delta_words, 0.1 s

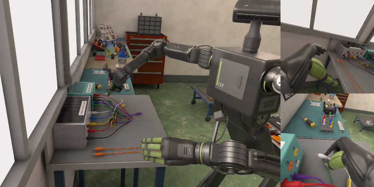R -162 542 1372, -44 89 11, 23 -1 97, 2, tips 16 34 125, 16 58 125, 7 44 65, -9 41 58, -21 40 52. L 90 411 621, -34 53 77, 94 23 26, 96, tips 15 12 123, 21 -106 124, 4 -106 125, -13 -107 122, -28 -104 102. Base. Camera 602, 2 36 93, 100 -6 0

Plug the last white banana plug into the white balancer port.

R left 16 up 2 near 9 ccw 8 close 2t502509497i501491497m500500498r499500500l500501499 L right 0 B500500500
